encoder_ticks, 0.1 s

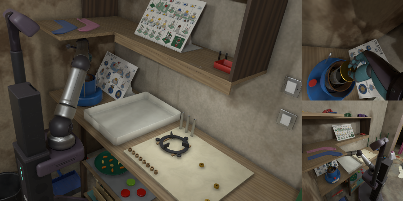R joints -35 43 33 50 -27 55 9, 492 538 262, 0 0 -100, 62 79 0, 7, tips 15 34 124, 24 55 125, 6 58 125, -10 43 56, -22 42 51. Torso joints 565. Base. Camera -425 -1140 1008, 62 64 -46, 75 -66 9
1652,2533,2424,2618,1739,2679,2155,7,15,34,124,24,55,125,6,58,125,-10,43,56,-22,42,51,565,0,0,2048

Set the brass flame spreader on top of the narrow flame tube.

1667,2527,2419,2673,1739,2633,2165,0,18,49,119,23,48,123,6,51,121,-10,43,55,-21,41,51,565,0,0,2048
